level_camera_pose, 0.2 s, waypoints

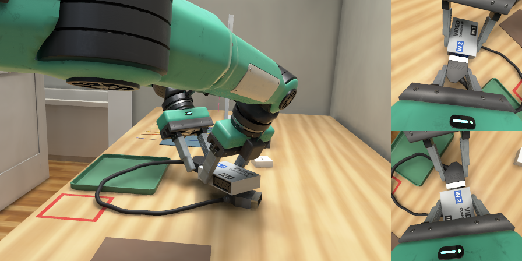R 60 249 718, -29 86 41, 81 -1 59, 70. L 19 253 780, 38 78 -50, -80 1 -59, 46. Camera 297, 1 23 97, 100 -3 0
R515562430471586541581499559070 L505563445538578450420501441046

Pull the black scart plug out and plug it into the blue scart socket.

R515562429471587541581499559060 L506563444538578450419501441036
